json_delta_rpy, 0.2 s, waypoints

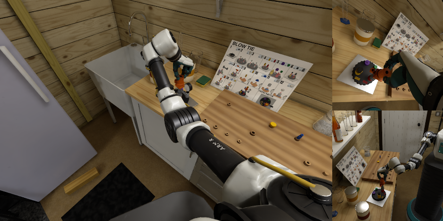R 613 -320 1119, 0 0 -100, 22 -98 0, 21, tips 10 28 124, 24 63 125, 6 65 125, -10 43 56, -22 42 51. Base. Head -21 48. Camera 67 -31 1548, 62 -24 -75, -36 -93 0

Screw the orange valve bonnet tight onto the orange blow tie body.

{"arm": {"position": {"x": -0.4, "y": 0.2, "z": 0.0}, "rotation": {"roll": -0.2, "pitch": 0.1, "yaw": -13.4}, "grip": 0.06, "thumb": {"thumb_x": 11.0, "thumb_y": 27.7, "thumb_z": -9.8}, "index": {"index_x": -2.3, "index_y": -14.3, "index_z": -4.8}, "middle": {"middle_x": -0.1, "middle_y": -14.1, "middle_z": -5.8}, "ring": {"ring_x": 0.2, "ring_y": -0.5, "ring_z": 0.1}, "little": {"little_x": 0.4, "little_y": 0.0, "little_z": 0.1}}}
